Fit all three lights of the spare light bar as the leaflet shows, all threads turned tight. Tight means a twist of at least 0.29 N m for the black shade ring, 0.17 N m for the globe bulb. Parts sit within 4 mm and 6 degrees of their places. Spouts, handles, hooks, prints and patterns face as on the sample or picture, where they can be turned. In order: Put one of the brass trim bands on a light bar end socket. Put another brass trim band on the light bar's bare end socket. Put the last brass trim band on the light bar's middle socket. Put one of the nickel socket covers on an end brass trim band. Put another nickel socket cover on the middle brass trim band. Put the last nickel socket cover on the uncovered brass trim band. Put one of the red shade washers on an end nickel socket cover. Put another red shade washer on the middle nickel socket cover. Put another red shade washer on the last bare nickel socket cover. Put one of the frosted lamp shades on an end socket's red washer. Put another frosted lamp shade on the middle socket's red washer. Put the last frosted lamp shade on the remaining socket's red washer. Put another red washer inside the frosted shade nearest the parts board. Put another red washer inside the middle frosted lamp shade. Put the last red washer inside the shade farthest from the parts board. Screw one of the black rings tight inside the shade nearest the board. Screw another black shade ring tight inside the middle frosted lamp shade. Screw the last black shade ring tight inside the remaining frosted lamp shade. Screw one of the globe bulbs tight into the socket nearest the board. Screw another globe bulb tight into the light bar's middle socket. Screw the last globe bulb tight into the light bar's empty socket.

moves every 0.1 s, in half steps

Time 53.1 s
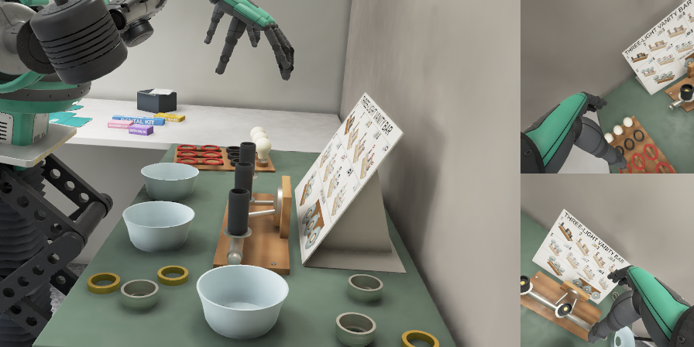C518 R501530505499600500600501499096t515488623i521606624m504606625r487607622l472604602e446515431 L487525612500600500400500500096t515512623i521394624m504394625r487393622l472396602e413525664

R500502500 L498502500
B500497500
B498489500
L500502498 B497478499
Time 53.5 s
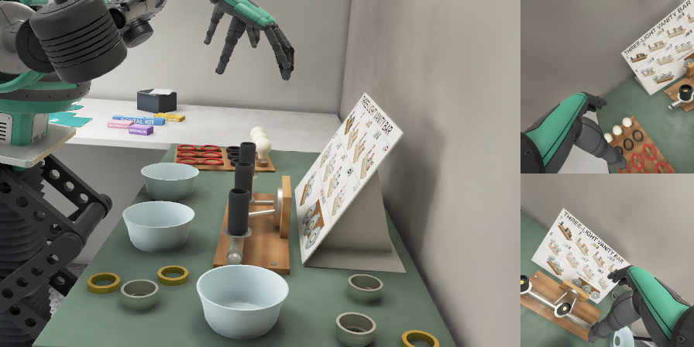C518 R501530503499600500600501499096t515488623i521606624m504606625r487607622l472604602e446514430 L486526611500600500400500500096t515512623i521394624m504394625r487393622l472396602e413525663

B495467498
B494458498
B493451498
B492447498
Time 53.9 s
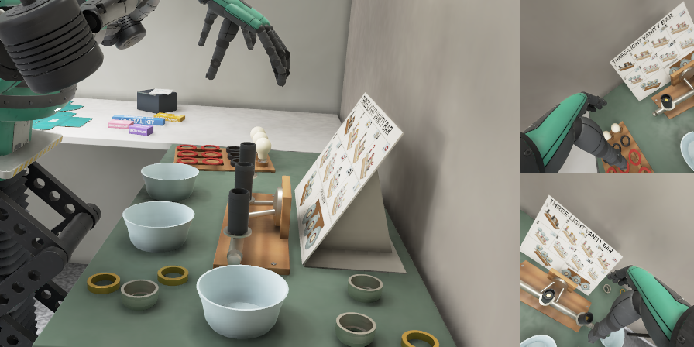C518 R498530483499600500600501499096t515488623i521606624m504606625r487607622l472604602e443514413 L484525591500600500400500501096t515512623i521394624m504394625r487393622l472396602e411525646

B492445497
B492446497
B493449498
B493455498
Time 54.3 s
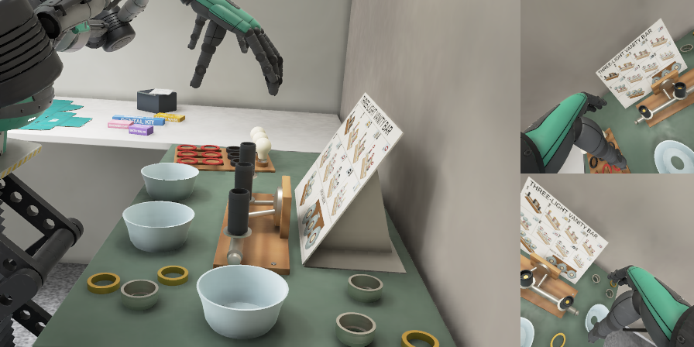C518 R494530460499600501600501498096t515488623i521606624m504606625r487607622l472604602e439514390 L481525568500600500400500501096t515512623i521394624m504394625r487393622l472396602e409525624

B494463498
B496472499
B498483500
hold
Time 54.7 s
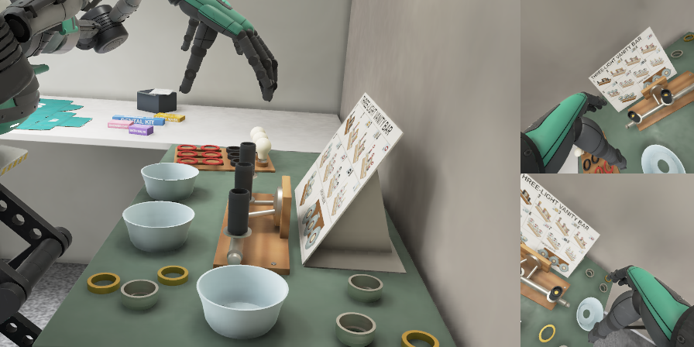C518 R493530449499600501600501498096t515488623i521606624m504606625r487607622l472604602e436515378 L479525557501600501400501502096t515512623i521394624m504394625r487393622l472396602e407525611

hold
hold
hold
hold
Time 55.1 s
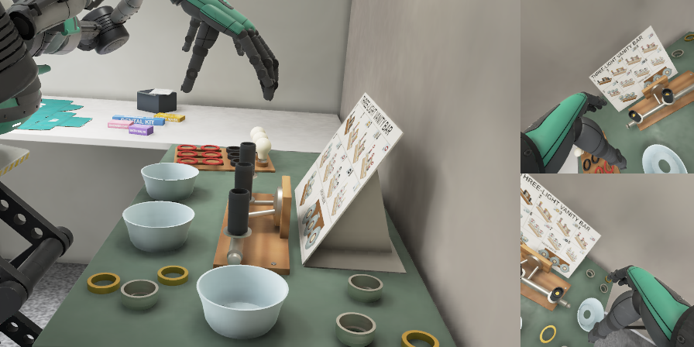C518 R493530451499600500600501498096t515488623i521606624m504606625r487607622l472604602e437515378 L480525558500600500400500502096t515512623i521394624m504394625r487393622l472396602e407525611

hold
R500510500e504508502 L500510500e508510498
R502526502e510528502 L502528502e512528498
R504546502500500502500e516552501 L504546502500500502500e516548499
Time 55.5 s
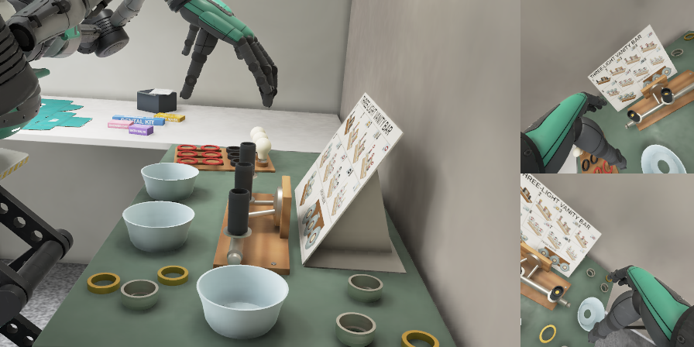C518 R493534450499600500600501498096t515488623i521606624m504606625r487607622l472604602e437517378 L480529558500600500400500502096t515512623i521394624m504394625r487393622l472396602e408527611

R504558500e518562501 L504558502e510554502
R504560498e518562499 L502560500e500548504
R500556498e518560499 L498556500e498544504
R496546500e518554499 L496546500e504544504
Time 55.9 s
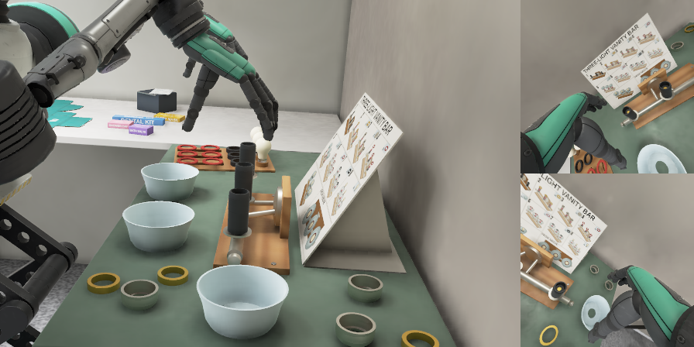C518 R493546450498600501600502498096t515488623i521606624m504606625r487607622l472604602e441531377 L480540558500600500400500502096t515512623i521394624m504394625r487393622l472396602e408537612

R496536500e520548501 L496536502e510546502
R496520500e520538505 L494522502e518542499
R496504500500500498500e514518505 L494508502500500498500e512524498
Le502504500
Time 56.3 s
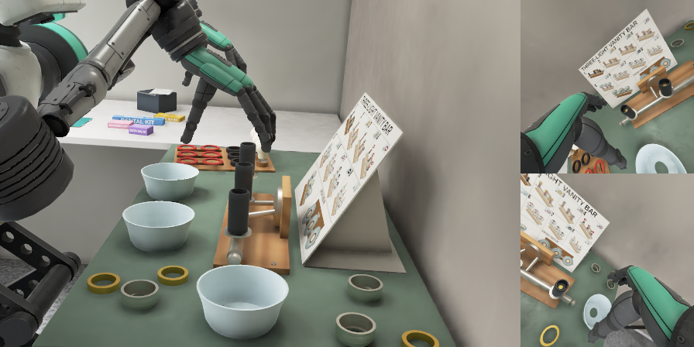C518 R493549450499600501600501498096t515488623i521606624m504606625r487607622l472604602e444539378 L480544558501600500400501502096t515512623i521394624m504394625r487393622l472396602e410545612

L496500500
hold
hold
hold
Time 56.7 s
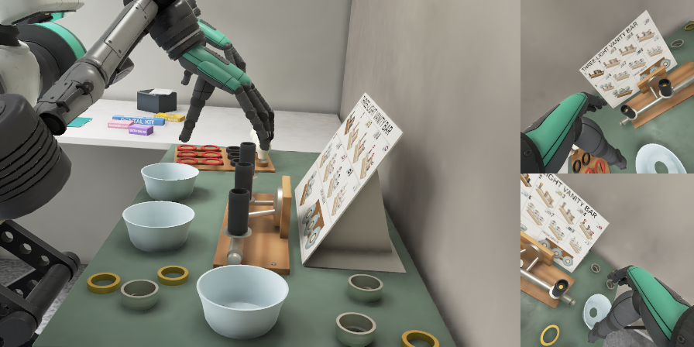C518 R493548450499600501600501498096t515488623i521606624m504606625r487607622l472604602e444539378 L480543558501600500400501502096t515512623i521394624m504394625r487393622l472396602e410545612

Li501500500r500505501
Lm501500500r500528499l501515506
Li502500500m502500500r501559478l505546502
Lr502557452l507562477
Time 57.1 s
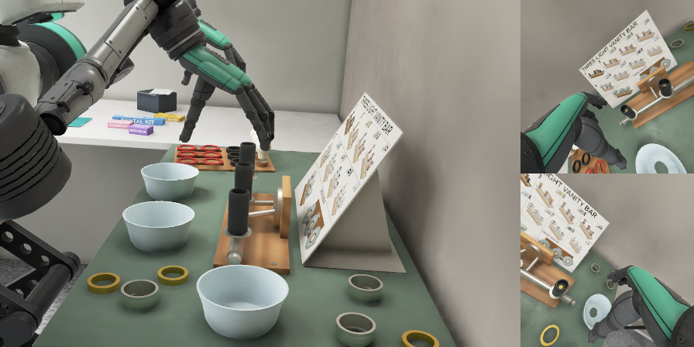C518 R493548450499600501600501498096t515488623i521606624m504606625r487607622l472604602e444539378 L480543558501600500400501502096t515512623i522395624m505394625r487429618l474417609e410545612

Lr503531449l505545454
Ll502516461
Ll500500480
hold
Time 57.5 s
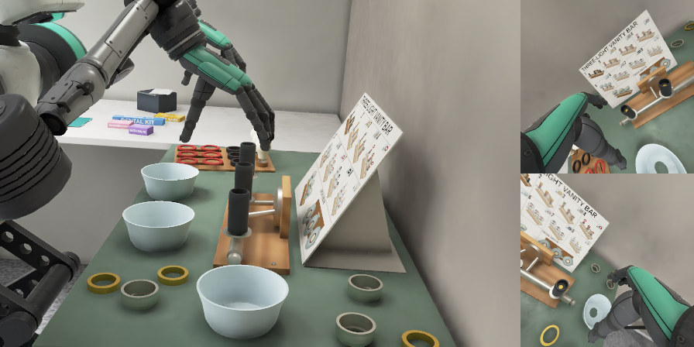C518 R493549450499600501600501498096t515488623i521606624m504606625r487607622l472604602e444539378 L480543558501600500400501502096t515512623i523394624m506394625r490460567l478461562e410545612

Lr500500499e492490502
Ll501500498e480472505
Le472462507
Le476472505
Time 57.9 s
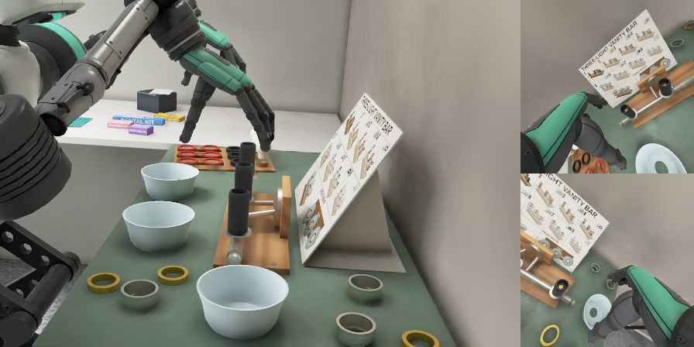C518 R493549450499600501600501498096t515488623i521606624m504606625r487607622l472604602e444539378 L480544558501600501400500502096t515512623i523394624m506394625r490460566l479461560e406540613

hold
Le492492502
hold
hold
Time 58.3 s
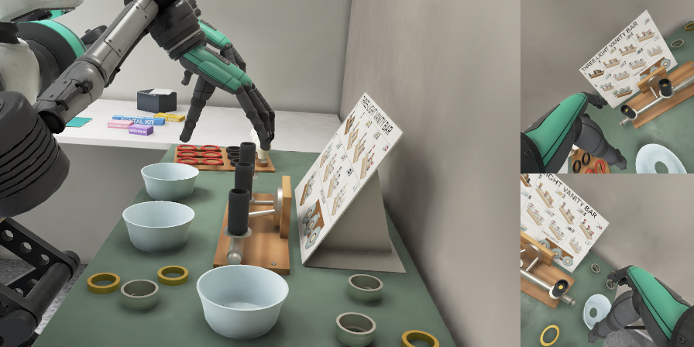C518 R493548450499600501600501498096t515488623i521606624m504606625r487607622l472604602e443538378 L480544558501600500400501502096t515512623i523394624m506394625r490460566l479461560e404537613

Re504498502 Le498496500
hold
hold
hold
hold
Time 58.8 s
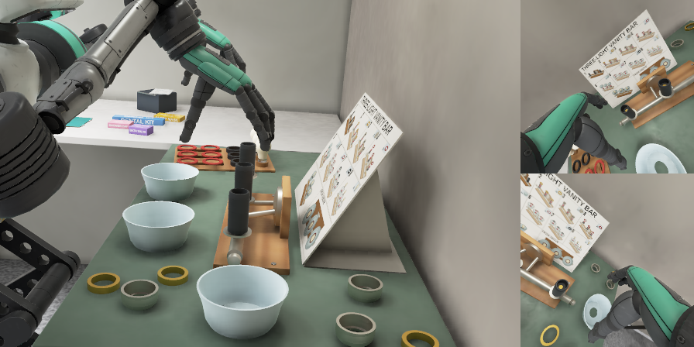C518 R493549450499600500600501498096t515488623i521606624m504606625r487607622l472604602e443538378 L480544558501600500400501502096t515512623i523394624m506394625r490460566l479461560e403536613

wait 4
Le506504498
Le506504498
Le506504498
Le504502498
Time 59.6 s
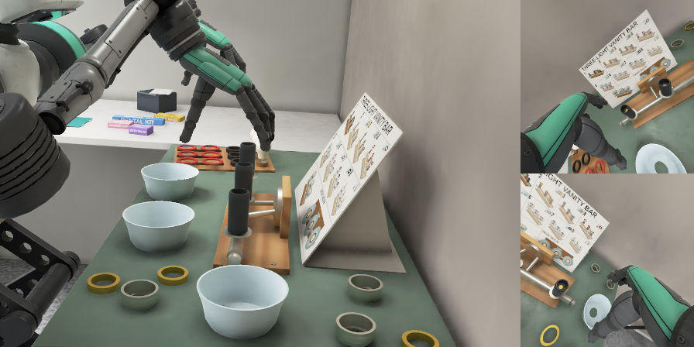C518 R493549450499600501600501498096t515488623i521606624m504606625r487607622l472604602e444538378 L480544558501600500400501502096t515512623i523394624m506394625r490460566l479461560e403537613

Le504502498
hold
hold
R495502476 L497508478500502500500t500499500i500503501m500501500
R490504448500502500500 L494516452500504500500t500494501i500510501m500507500
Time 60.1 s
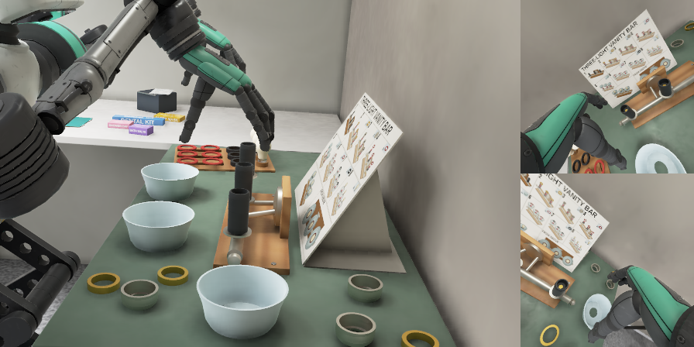C518 R492549449499600500600501498096t515488623i521606624m504606625r487607622l472604602e442538376 L480544557501600500400501502096t515512623i523395625m506394625r490460566l479461560e405537613

R483504417500504500500 L493524422500510500500t500488501i500514501m500512500
R480506397500506500500 L494528404500516500500t500486501i501512500m500512500
R478504387500508500500 L494530394500518500500t500490500i501504500m500510500
R477506385498508500500 L492530392500520500500t500496500i500502500m500505500
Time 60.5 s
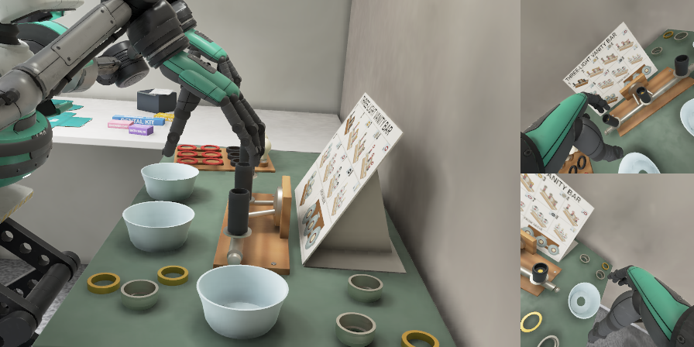C518 R489549429500600501600500494096t515488623i521606624m504606625r487607622l472604602e425540364 L479549538501600500401501511073t515497624i524410626m506408625r490460566l479461560e423546608

R477504385498508500500 L492532392500520502500t500496500i500503500e596522446
R476504387500508502500 L492532392500520502500t500499500i500501500m500501500e584502447
R476504387500508502500 L492532392500520500500e578498441
R477506385498508500500 L492532392498520500500e573506435
